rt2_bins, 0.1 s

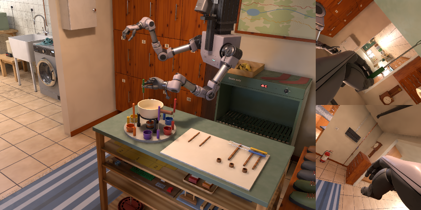R 644 -406 500, 46 -2 -89, 89 9 45, 30, tips 15 25 125, 22 69 125, 5 70 125, -11 40 66, -27 38 59. L 703 111 264, 99 -15 0, 15 99 4, 7, tips 15 -35 124, 21 -57 125, 5 -57 125, -12 -43 55, -28 -40 51. Base. Camera 1407 1784 931, -40 -82 -41, -90 43 3

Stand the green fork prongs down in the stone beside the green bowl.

0 128 128 128 128 128 128 176 128 128 128 128 128 128 128 128 128 128 128 128 128 128 128 128 128 126 128 128 128 255 128 128 128 128 128 128 128 128 128 128 128 128 128 128 128 128 128 128
